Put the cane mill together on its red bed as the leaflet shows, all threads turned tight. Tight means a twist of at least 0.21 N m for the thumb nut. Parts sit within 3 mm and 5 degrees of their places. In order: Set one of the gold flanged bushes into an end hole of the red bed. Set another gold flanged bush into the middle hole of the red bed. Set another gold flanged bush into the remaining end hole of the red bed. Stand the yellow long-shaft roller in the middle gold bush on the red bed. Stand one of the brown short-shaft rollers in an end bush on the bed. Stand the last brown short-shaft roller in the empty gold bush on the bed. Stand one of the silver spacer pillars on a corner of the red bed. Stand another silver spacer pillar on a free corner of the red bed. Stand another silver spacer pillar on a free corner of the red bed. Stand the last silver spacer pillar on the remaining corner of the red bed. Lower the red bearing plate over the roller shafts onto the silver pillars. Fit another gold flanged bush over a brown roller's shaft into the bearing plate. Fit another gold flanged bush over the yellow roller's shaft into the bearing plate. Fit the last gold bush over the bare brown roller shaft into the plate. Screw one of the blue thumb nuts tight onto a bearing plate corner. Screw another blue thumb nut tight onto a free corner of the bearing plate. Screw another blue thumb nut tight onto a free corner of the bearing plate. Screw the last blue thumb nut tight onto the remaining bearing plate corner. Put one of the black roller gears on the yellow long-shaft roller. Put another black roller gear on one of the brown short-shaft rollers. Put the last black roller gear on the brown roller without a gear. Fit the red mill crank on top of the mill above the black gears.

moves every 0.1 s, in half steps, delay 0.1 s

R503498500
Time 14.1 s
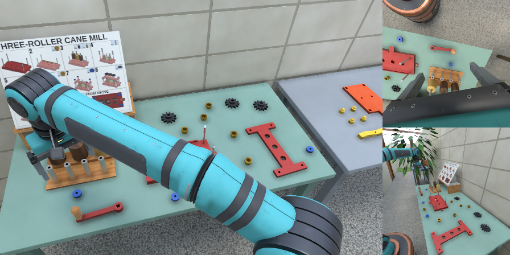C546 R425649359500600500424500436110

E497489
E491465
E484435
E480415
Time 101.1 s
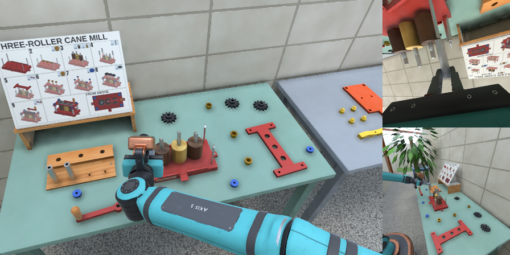C546 R469671395499526597400500499019

R502578498
R502580498
R502576498
R502566498
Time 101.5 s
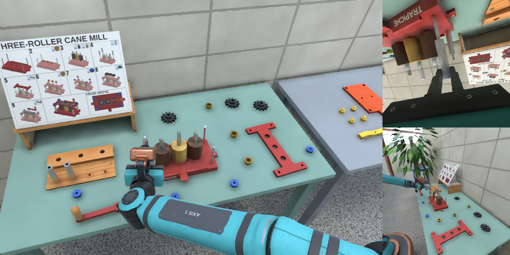C546 R469684395500526597400500499019

R502550498
R502532498
hold
R502504498
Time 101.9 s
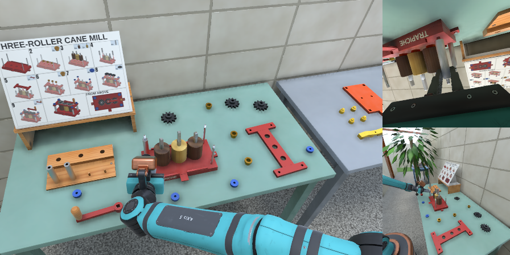C546 R469694395500526597400500499019

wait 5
R500498498
hold
hold
R502498498500500502511
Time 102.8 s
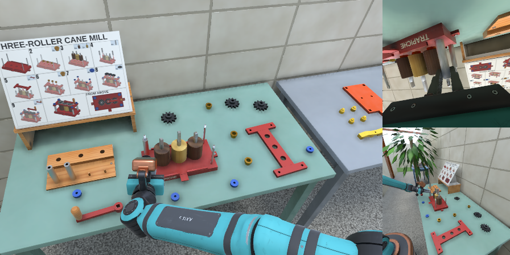C546 R469694395500526597400500499019

hold
hold
R502498500500500500500
hold
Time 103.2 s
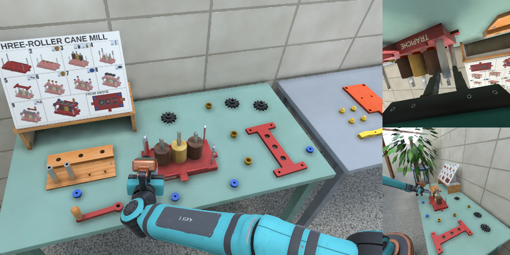C546 R469694395500526597400500500030

hold
R500472498
R500446498
R496420498494500500500
R490408498486500500500
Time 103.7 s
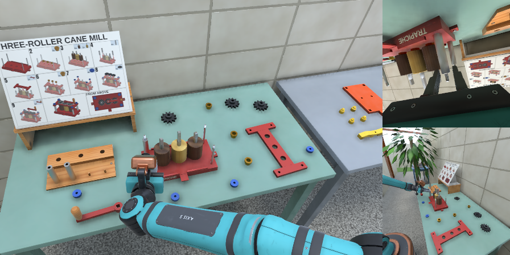C546 R469690395500526597400500500030

R470412500474500500500
R450422500466500500506
R424444500456500500500
R402464498446500500500
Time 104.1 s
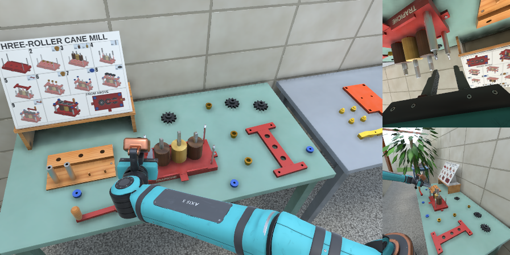C546 R464676395500540592400500500036

R378488496432500500500
R360506492418498502500
R346522490408498502500
R340530487402498502500
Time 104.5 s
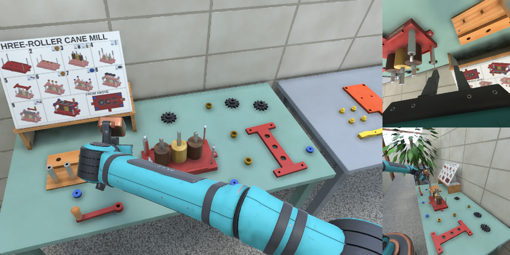C546 R441675395501576565400501500036

R336538486402500500500
R336542486406500500500
R344548488420500502500
R360552490436500502500
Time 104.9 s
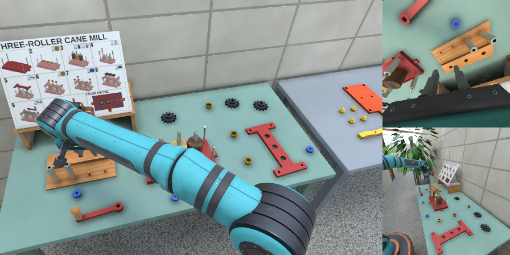C546 R417681393501597524400501500036

R396554494458500502500
R432552498
R466536500
hold
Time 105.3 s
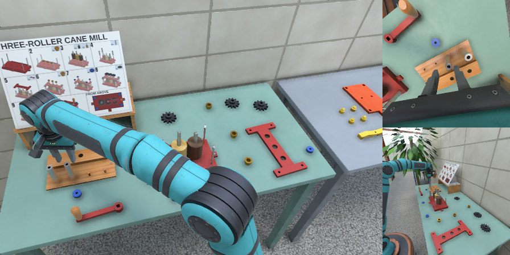C546 R400690392500600501400500500036

R498504500
hold
hold
hold
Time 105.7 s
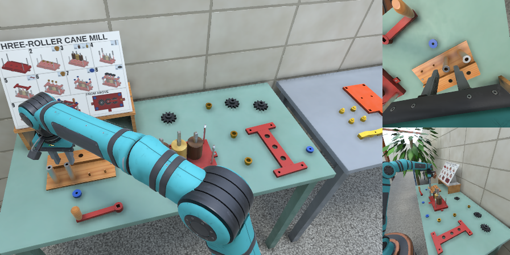C546 R399691392500600500400500500036

hold
hold
R504498502
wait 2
R502510500
R502522500
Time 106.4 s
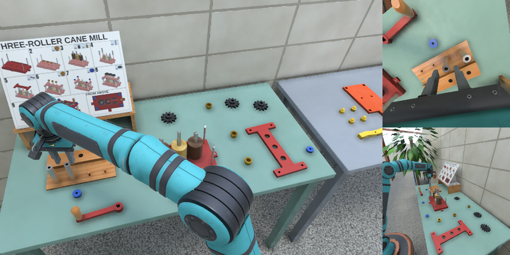C546 R399691392500600500400500500036

R502534500
R504538500
R504530500
R502520500
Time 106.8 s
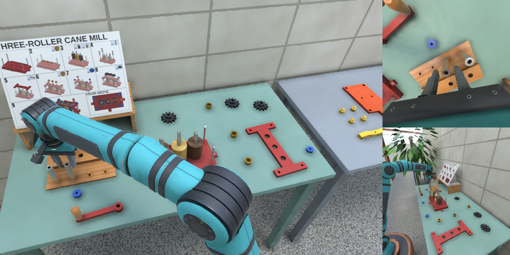C546 R399698392500600500400500500036

R502510500
hold
hold
R504498500498500500464
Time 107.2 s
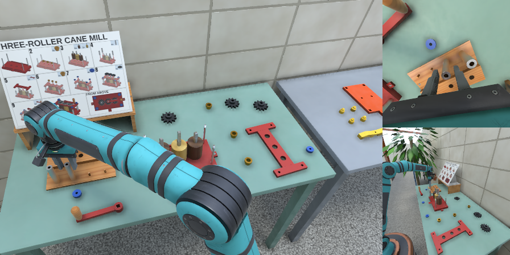C546 R399699393500600500400500500036

hold
hold
hold
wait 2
R502472498
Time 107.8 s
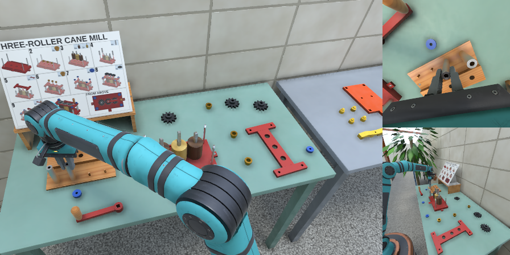C546 R399699393500600500400500500019

R504446500
R512416502
R524400506
R542398514
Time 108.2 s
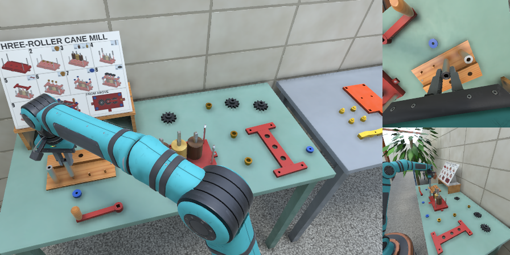C546 R400691393500600500400500500019

R562404522
R588414530
R608424538
R630434546
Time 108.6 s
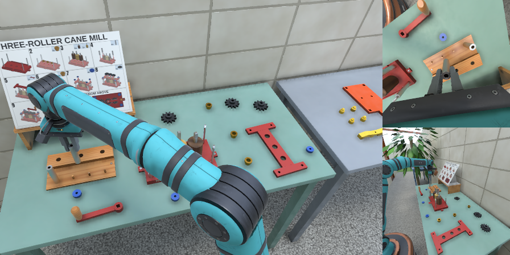C546 R410677396500600499400500500019

R646444550
R656456552
R660464554
R662470556
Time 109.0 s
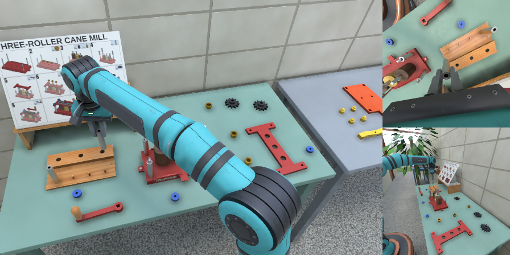C546 R433668405500600499400500500019

R662474556
R662474556
R662474556
R662474556
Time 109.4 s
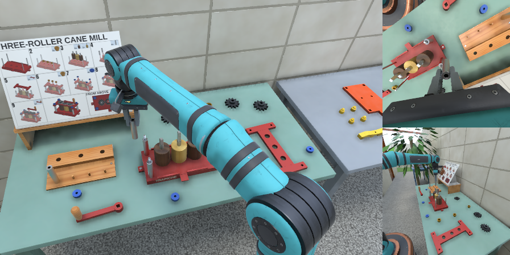C546 R459664414499600499400499500019

R662476556
R662476556
R662480556
R660486556
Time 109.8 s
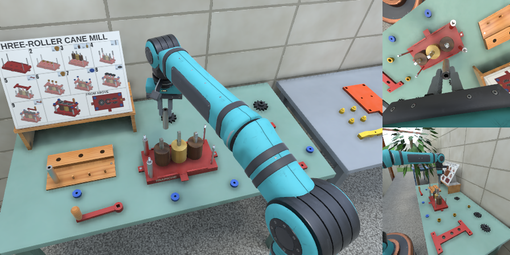C546 R485660423499600499400499500019

R656496552
R638510546
R614524538
R580536528
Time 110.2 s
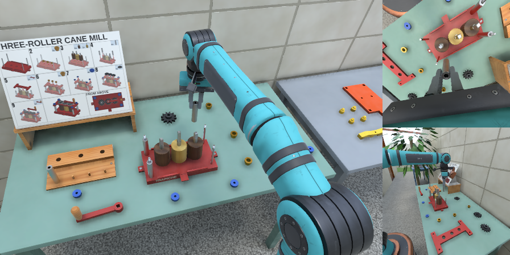C546 R510660432499600499400499500019

R550540516
R524530508
hold
hold
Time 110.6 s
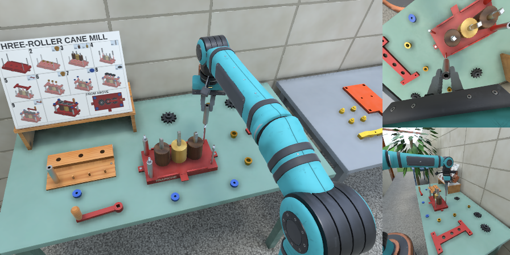C546 R518667435500600499400500500019

R500498498
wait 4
R498496494
R496496494
hold
hold
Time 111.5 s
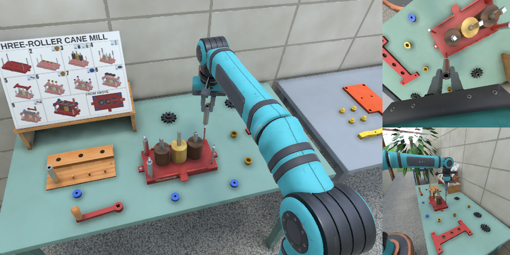C546 R518667435500600499400500500019

hold
hold
R500500496
R502504496
R502508496
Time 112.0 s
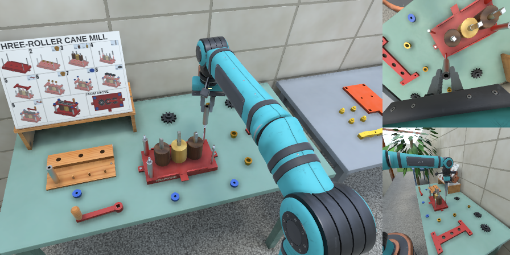C546 R518667435500600499400500500019

R500508498
R500510498
R500510498
hold
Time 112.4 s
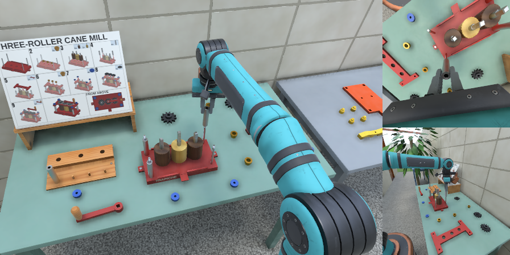C546 R518669435500600499400500500019

R500502496
hold
hold
hold
R500516498
